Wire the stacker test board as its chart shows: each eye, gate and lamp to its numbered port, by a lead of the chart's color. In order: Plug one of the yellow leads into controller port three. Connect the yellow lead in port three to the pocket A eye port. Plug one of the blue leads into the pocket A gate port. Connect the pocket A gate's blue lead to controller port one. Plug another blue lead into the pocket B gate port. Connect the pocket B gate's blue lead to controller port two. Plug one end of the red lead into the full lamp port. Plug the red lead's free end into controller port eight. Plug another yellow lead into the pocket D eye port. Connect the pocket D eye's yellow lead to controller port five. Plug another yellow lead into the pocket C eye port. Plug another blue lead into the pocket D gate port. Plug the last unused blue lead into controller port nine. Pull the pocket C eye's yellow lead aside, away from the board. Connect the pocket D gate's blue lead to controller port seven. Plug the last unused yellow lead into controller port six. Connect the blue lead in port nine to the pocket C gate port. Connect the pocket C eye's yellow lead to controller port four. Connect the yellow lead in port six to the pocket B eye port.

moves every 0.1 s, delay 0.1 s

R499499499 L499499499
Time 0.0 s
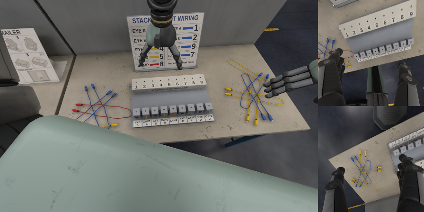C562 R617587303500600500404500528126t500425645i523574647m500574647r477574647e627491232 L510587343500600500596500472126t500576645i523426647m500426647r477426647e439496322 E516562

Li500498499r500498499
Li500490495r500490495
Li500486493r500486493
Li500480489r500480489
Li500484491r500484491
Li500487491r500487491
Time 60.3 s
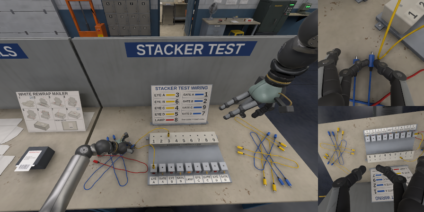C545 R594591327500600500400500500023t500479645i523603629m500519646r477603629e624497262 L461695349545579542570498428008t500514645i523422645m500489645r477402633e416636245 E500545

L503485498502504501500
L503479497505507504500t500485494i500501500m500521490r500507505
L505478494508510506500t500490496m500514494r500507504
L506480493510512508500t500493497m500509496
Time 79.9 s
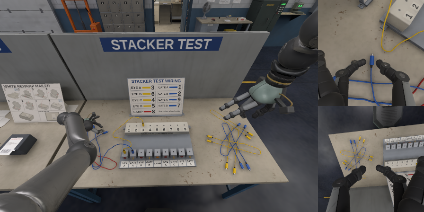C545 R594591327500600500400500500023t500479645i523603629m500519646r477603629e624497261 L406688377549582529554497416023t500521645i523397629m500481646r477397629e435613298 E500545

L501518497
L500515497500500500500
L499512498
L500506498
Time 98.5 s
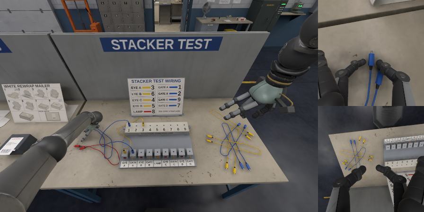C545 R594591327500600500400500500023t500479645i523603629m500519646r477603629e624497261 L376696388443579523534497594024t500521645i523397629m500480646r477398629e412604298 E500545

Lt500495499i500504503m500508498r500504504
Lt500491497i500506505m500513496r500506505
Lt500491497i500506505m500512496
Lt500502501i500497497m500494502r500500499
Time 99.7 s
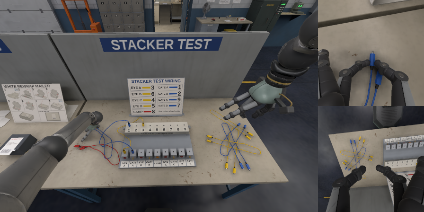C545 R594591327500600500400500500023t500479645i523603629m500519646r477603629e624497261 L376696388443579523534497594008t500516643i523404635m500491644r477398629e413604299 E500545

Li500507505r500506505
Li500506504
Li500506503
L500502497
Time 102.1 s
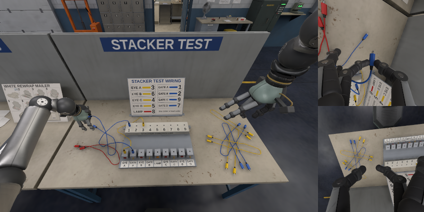C545 R594591327500600500400500500023t500479645i523603629m500519646r477603629e625497261 L398651377496588548484452586008t500516643i523422645m500490644r477421644e390608273 E500545

L538487479503494482500e480487483
L544495477502494481500e481489479
L547498476502494481500e487495479
L549499476501495481500
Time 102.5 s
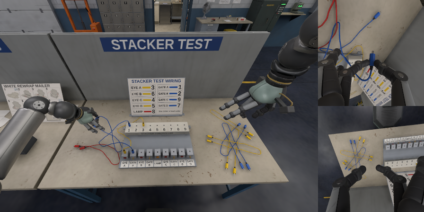C545 R594591327500600500400500500023t500479645i523603629m500519646r477603629e625497261 L415646369514584552463456582008t500516643i523422645m500490644r477423645e382603266 E500545

L550500475501496481500
L550500476500496482500t500488495m500515493
L550500475500496483500t500487495m500518492
L550499475500496484500t500488495m500515493
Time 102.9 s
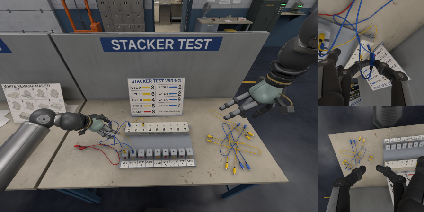C545 R594591327500600500400500500023t500479645i523603629m500519646r477603629e624497261 L439646358534577554446469578008t500516643i523422645m500490645r477423645e382610255 E500545

L550499474499497485500t500493498i500501501m500508497r500500501e515522485
L551499475498497486500t500495499m500506498
L549500477498497487500
L549500476499498488500m500507497
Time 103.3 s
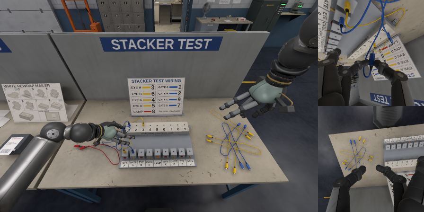C545 R594591327500600500400500500023t500479645i523603629m500519646r477603629e624497261 L461646348546570555436483575009t500516644i523423646m500489645r477422645e389618249 E500545

L550500475499499489500t500494498m500509497
L550500475498499490500e527522486
L548504476498498490500e530522483
L540519480499499492500
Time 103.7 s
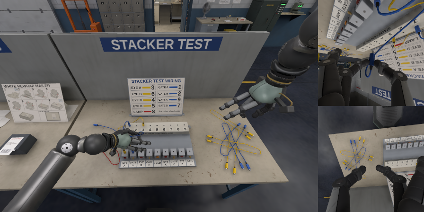C545 R594591327500600500400500500023t500479645i523603629m500519646r477603629e624497261 L480647339554564554433494574009t500516644i523423646m500489646r477423646e397625244 E500545

L527535486499500494500
L514545492499500496500t500492497i500499499m500511495r500500499
L504548496500499498500
L499539498t500491496m500513494
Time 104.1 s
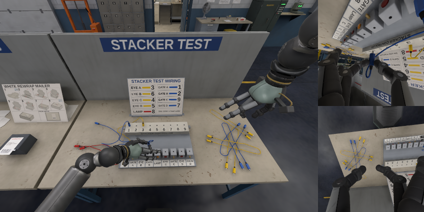C545 R594591327500600500400500500023t500479645i523603629m500519646r477603629e624497262 L490663334559561553432500574009t500516644i523423646m500489646r477423646e407632232 E500545

L498527499t500489496m500516493
L499513499t500491497m500513495
Lt500494498m500509496
L500499499
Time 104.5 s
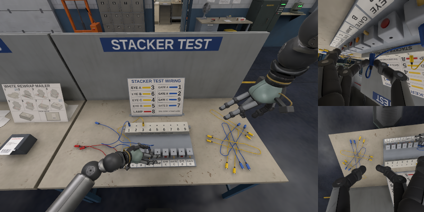C545 R594591327500600500400500500023t500479645i523603629m500519646r477603629e624497262 L490673334559560554432500573009t500515644i523422645m500489646r477423645e410633228 E500545

hold
Lm500510496
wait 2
L498504500498500499500
L497508500497500498500e503502504
L497509500497500498500
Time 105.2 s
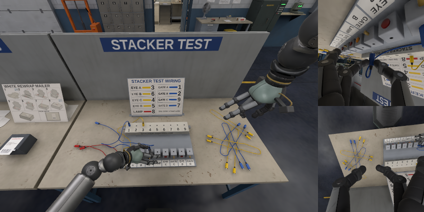C545 R594591327500600500400500500023t500479645i523603629m500519646r477603629e624497262 L490674334559561553432501573009t500515644i523422645m500489646r477423645e410634228 E500545

L499508499
L499506499
L500504498
L500502498
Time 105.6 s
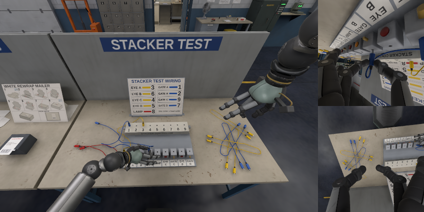C545 R594591327500600500400500500023t500479645i523603629m500519646r477603629e624497262 L489677334560561552432505573009t500515644i523422645m500489646r477423645e411634229 E500545

hold
hold
hold
hold
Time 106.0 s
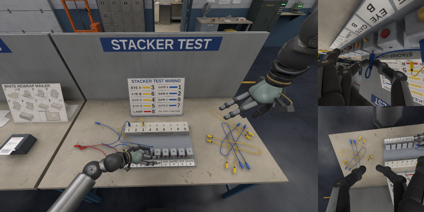C545 R594591327500600500400500500023t500479645i523603629m500519646r477603629e624497262 L489678334560561552432505573009t500515644i523422645m500489646r477423645e411634229 E500545

L499501499t500491497i500499500m500514494r500499500
L499503499500500499500t500487495m500521490
L499504499t500484493m500524487
L499505499499500499500t500482492m500527485
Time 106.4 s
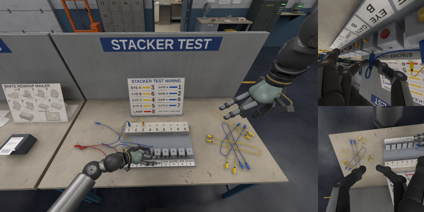C545 R594591327500600500400500500023t500479645i523603629m500519646r477603629e624497262 L489678334560560552432505573008t500515644i523421645m500490646r477422645e411634228 E500545

L499507499t500480490i500501500m500530482
L500509499t500478489m500533480
L501510500
L501512499
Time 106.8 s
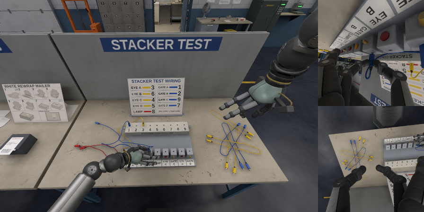C545 R594591327500600500400500500023t500479645i523603629m500519646r477603629e624497262 L489680335561560552432506573006t500514643i523422645m500490645r477422645e411634229 E500545

hold
hold
hold
hold
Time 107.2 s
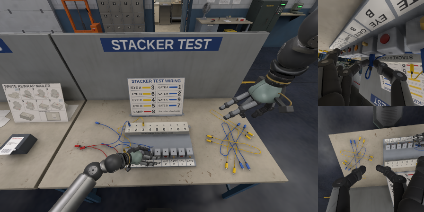C545 R594591327500600500400500500023t500479645i523603629m500519646r477603629e624497263 L490681335561560552432506573006t500514643i523422645m500490645r477422645e412634229 E500545

hold
L500503499t500489496m500518492
L499500499t500499500m500501500
L500499500t500501500m500499500
L500499500
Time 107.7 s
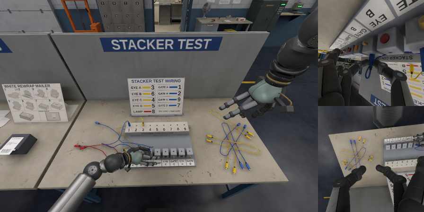C545 R594591327500600500400500500023t500479645i523603629m500519646r477603629e624497262 L489680334561560551432506573009t500514644i523422645m500488646r477422645e411634229 E500545

Lt500501499m500500499
Lt500501500i500498499m500500499r500498499
Lt500504500m500497500
L499498498t500504500m500497500
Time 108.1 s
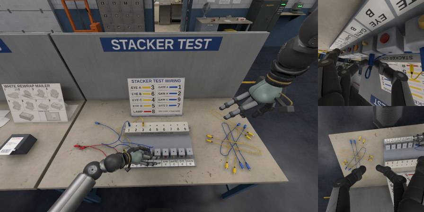C545 R594591327500600500400500500023t500479645i523603629m500519646r477603629e624497262 L489680334561561551432506573012t500516644i523421644m500486645r477421644e411634229 E500545

L492498493498500503500t500505500m500497500
L484497486495500506500t500502500i500491496m500497500r500491496
L480491482492500509500t500501501i500484491m500497501r500487493
L479485482490500511500i500486492r500486492
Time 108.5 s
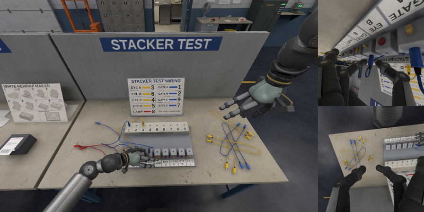C545 R594591327500600500400500500023t500479645i523603629m500519646r477603629e624497262 L484679329556569547432506573020t500520644i523414641m500483646r477413641e406632229 E500545

L484478487489500512500t500501501i500487491m500498501r500488492
L491472493490500511500i500490492r500490492
L496462500495500508500e489490549
L499454504499500503500i500495496e478478551
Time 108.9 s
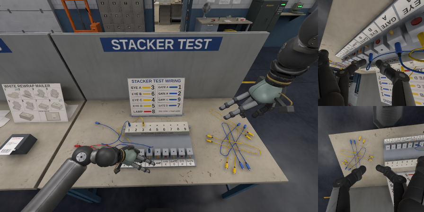C545 R594591327500600500400500500023t500479645i523603629m500519646r477603629e624497262 L479667326544581538431504572022t500521645i523400631m500481646r477402633e400628244 E500545

L502450506501500500500r500496496e470467553
L503453509502500498500r500496496e474464549
L506462518505499496500r500494494e486474534
L511474526508499495500r500493494e499492517
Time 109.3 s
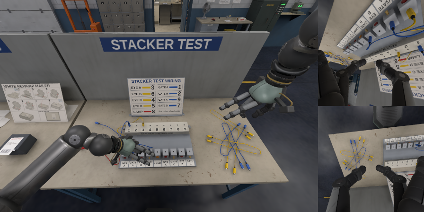C545 R594591327500600500400500500023t500479645i523603629m500519646r477603629e624497261 L481647331546578542430502571022t500521645i523397629m500481646r477402633e390615262 E500545

L514486534510498494500e509508502
L514495537511497493500r500496496
L510498530510498495500r500499499
L505496520508498497500
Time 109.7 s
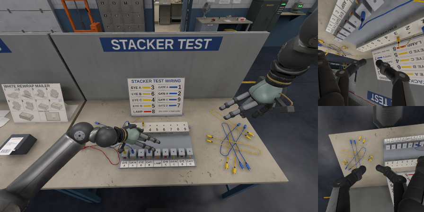C545 R594591327500600500400500500023t500479645i523603629m500519646r477603629e624497261 L487644346550568554428498569022t500521645i523397629m500481646r477397629e394619262 E500545

L502497509
L500499502
L500499499501500499500
hold
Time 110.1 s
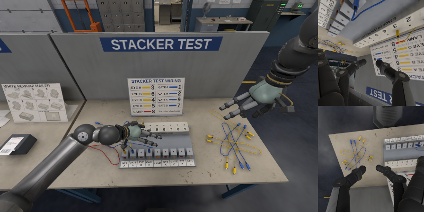C545 R594591327500600500400500500023t500479645i523603629m500519646r477603629e624497261 L487643349551565557427497568022t500521645i523397629m500481646r477397629e395620261 E500545

hold
B501500500
L499500499 B508500500
B520500500
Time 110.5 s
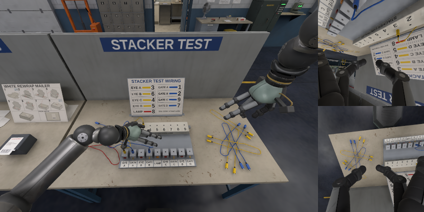C545 R594591327500600500400500500023t500479645i523603629m500519646r477603629e624497261 L487643349551564557427497568022t500521645i523397629m500481646r477397629e395620260 E500545

B532500500
B538501500
B539501500
B534501500
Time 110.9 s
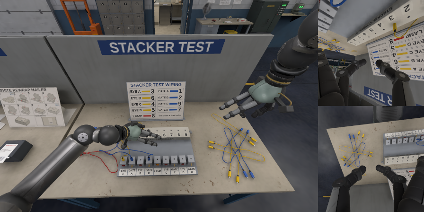C545 R594591327500600500400500500023t500479645i523603629m500519646r477603629e624497260 L487643349551564557427497568022t500521645i523397629m500481646r477397629e395620258 E500545

B523500500
B509500500
hold
hold
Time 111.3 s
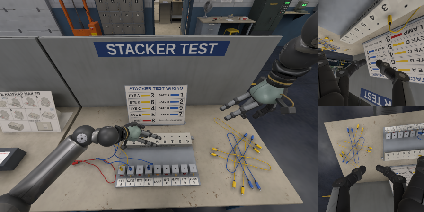C545 R594591325500600500400500500023t500479645i523603629m500519646r477603629e625497258 L487643347551565557427497568022t500521645i523397629m500481646r477397629e395620258 E500545

hold
hold
hold
hold
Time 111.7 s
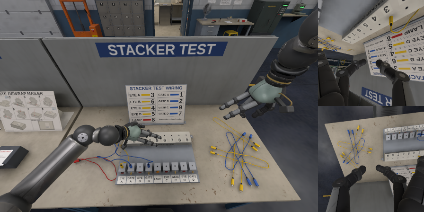C545 R594591327500600500400500500023t500479645i523603629m500519646r477603629e624497262 L487643349551565557427497568022t500521645i523397629m500481646r477397629e396620260 E500545

hold
hold
hold
L488500502501501504500
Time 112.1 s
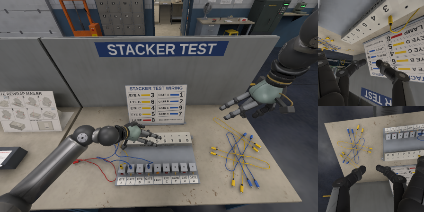C545 R594591327500600500400500500023t500479645i523603629m500519646r477603629e624497261 L487643349551564557427497568022t500521645i523397629m500481646r477397629e395620260 E500545

L475502508501502509500
L465502511501503514500
L459503512501503517500
L457504511501504518500
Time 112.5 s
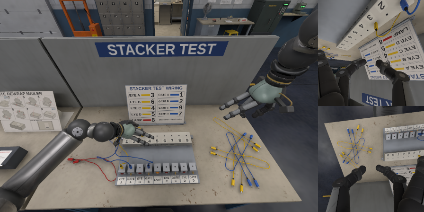C545 R594591327500600500400500500023t500479645i523603629m500519646r477603629e624497261 L474644353540572557432482571022t500521645i523397629m500481647r477397629e390614264 E500545

L457504510501505519500
L458503510500505519500
L458504511499505519500
L459505511498506518500e493480515
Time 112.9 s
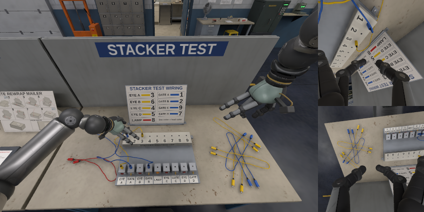C545 R594591327500600500400500500023t500479645i523603629m500519646r477603629e624497261 L455646358523581554445465576022t500521645i523397629m500481647r477397629e385606270 E500545

L458505511498506518500e490475515
L457504512497506519500e489471517
L457504511497506518500e492472516
L458504511496506518500e495475515
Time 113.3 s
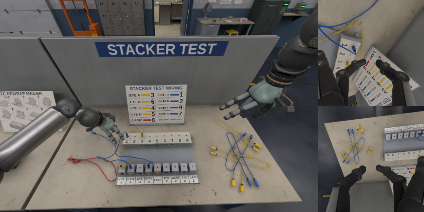C545 R594591327500600500400500500023t500479645i523603629m500519646r477603629e624497261 L439648363507586550461456581022t500521645i523397629m500481647r477397629e382597274 E500545

L458505510495506518500e497477515
L459504511495506517500e499478515
L457504511494507517500e501481515
L458504511493507517500
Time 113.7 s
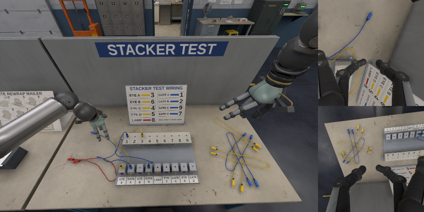C545 R594591327500600500400500500023t500479645i523603629m500519646r477603629e624497261 L417651368487589543485455588022t500521645i523397629m500481647r477397629e379584281 E500545

R500499499 L459504511493506516500
L460505511493506516500
L459507511492507517500
L463514510491507516500
